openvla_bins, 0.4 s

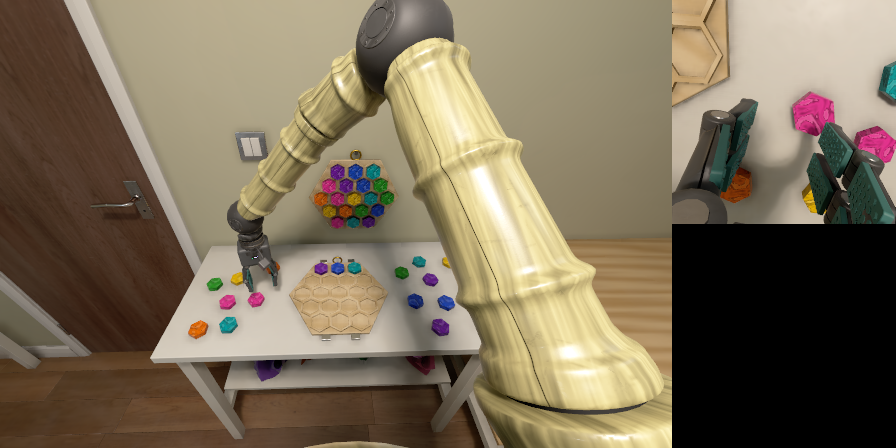R -223 167 768, 0 80 60, -95 19 -26, 57. Base. Head -13 36. Camera 661, 0 -81 -59

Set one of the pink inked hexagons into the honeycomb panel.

68 144 115 128 115 118 129 128 128 128 128 128
